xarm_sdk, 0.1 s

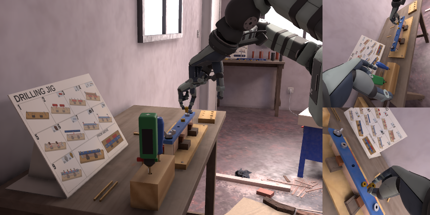R 550 -127 137, -1 0 -100, 96 28 -1, 5, tips 13 27 105, 13 51 106, 5 38 53, -8 36 47. L 415 318 283, 1 0 -100, -86 51 -1, 48, tips 13 2 105, 12 -80 106, 5 -36 62, -9 -34 55. Base. Camera 303 1098 432, 27 -94 -23, -96 -27 0
right.set_servo_cartesian([549.9, -127.0, 136.9, -179.5, 0.1, 106.0])
right.set_gripper_position(49)
right.move_thumb(12.6, 27.4, 104.7)
right.move_index(12.9, 51.0, 105.5)
right.move_middle(5.1, 38.4, 52.9)
right.move_ring(-8.3, 35.6, 47.4)
left.set_servo_cartesian([415.1, 318.2, 283.3, -179.6, 0.0, -120.6])
left.set_gripper_position(505)
left.move_thumb(12.7, 2.1, 104.5)
left.move_index(12.5, -80.4, 105.6)
left.move_middle(5.5, -36.4, 62.2)
left.move_ring(-8.5, -33.9, 55.3)
base.move(0.0, 0.0, 0.0)

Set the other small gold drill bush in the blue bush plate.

right.set_servo_cartesian([556.2, -76.9, 130.4, -180.0, 0.1, 105.5])
right.set_gripper_position(0)
right.move_thumb(14.4, 42.3, 99.6)
right.move_index(14.9, 37.0, 100.6)
right.move_middle(5.1, 37.9, 53.2)
right.move_ring(-8.2, 35.2, 47.3)
left.set_servo_cartesian([415.1, 318.7, 282.8, -179.6, -0.1, -120.6])
left.set_gripper_position(499)
left.move_thumb(12.6, 1.5, 104.3)
left.move_index(12.4, -79.8, 105.4)
left.move_ring(-8.5, -33.9, 55.4)
base.move(0.1, 0.1, 0.0)
